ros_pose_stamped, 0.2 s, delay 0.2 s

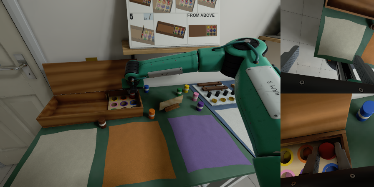R 694 -86 71, 50 -3 -86, -5 -100 0, 30. L 481 345 358, 0 0 -100, 0 -100 0, 110. Base. Head -12 36. Camera 140 -17 462, 79 -17 -59, -21 -98 0
right_pose: {position: {x: 0.6944, y: -0.0865, z: 0.0715}, orientation: {x: 0.965, y: -0.022, z: 0.261, w: 0.008}}
right_gripper: {position: 0.0297}
left_pose: {position: {x: 0.4810, y: 0.3451, z: 0.3577}, orientation: {x: 1.000, y: 0.000, z: -0.001, w: 0.001}}
left_gripper: {position: 0.1100}
base: {forward: 0.0000, left: 0.0000, turn_left: 0.000}
head: {pan: -0.208, tilt: 0.627}

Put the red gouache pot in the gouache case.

right_pose: {position: {x: 0.6952, y: -0.0858, z: 0.0612}, orientation: {x: 0.965, y: -0.023, z: 0.261, w: 0.007}}
right_gripper: {position: 0.0201}
left_pose: {position: {x: 0.4809, y: 0.3451, z: 0.3577}, orientation: {x: 1.000, y: 0.000, z: -0.001, w: 0.000}}
base: {forward: -0.0001, left: 0.0000, turn_left: 0.000}
head: {pan: -0.206, tilt: 0.628}
